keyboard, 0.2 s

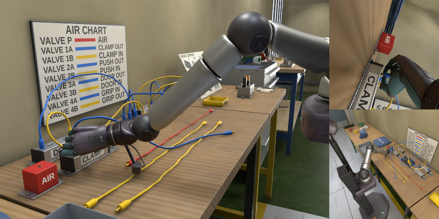R -277 308 781, -74 34 58, -64 -11 -76, 2, tips 15 34 106, 18 58 109, 7 45 63, -10 44 55, -22 42 51. Base. Camera 366, 0 24 97, 100 2 0

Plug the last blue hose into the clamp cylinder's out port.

> z4 thumb 0 -7 1 index -1 7 1
